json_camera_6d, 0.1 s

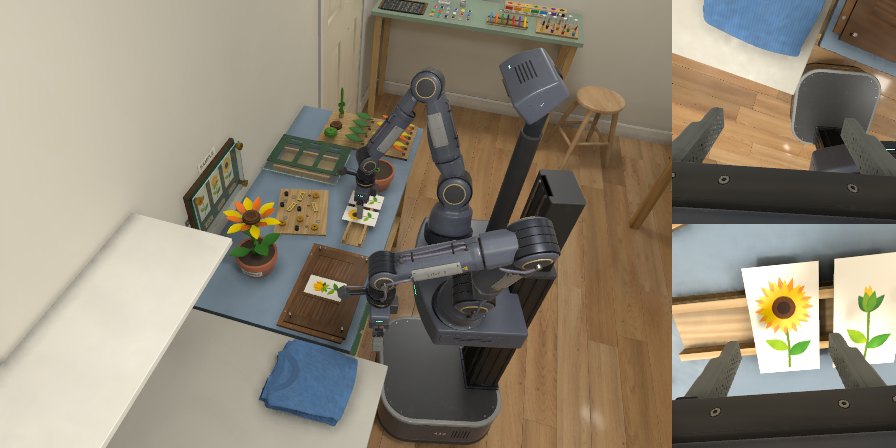R 99 -61 1816, -2 69 72, 29 -69 66, 82. L 100 257 1257, -2 69 72, 4 -72 69, 110. Base. Camera 1335, 2 -69 -72
{"right": {"position": [0.099, -0.061, 1.816], "rotation": [-0.955, -0.228, 0.188, 0.294, -0.687, 0.665], "gripper": 0.082}, "left": {"position": [0.100, 0.257, 1.257], "rotation": [-0.999, -0.044, 0.014, 0.042, -0.719, 0.693], "gripper": 0.110}, "base": [0.000, 0.000, 0.000]}

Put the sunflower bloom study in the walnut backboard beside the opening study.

{"right": {"position": [0.099, -0.064, 1.818], "rotation": [-0.956, -0.228, 0.187, 0.294, -0.687, 0.665], "gripper": 0.082}, "left": {"position": [0.101, 0.257, 1.257], "rotation": [-0.999, -0.045, 0.013, 0.042, -0.719, 0.693], "gripper": 0.110}, "base": [0.000, 0.000, 0.000]}
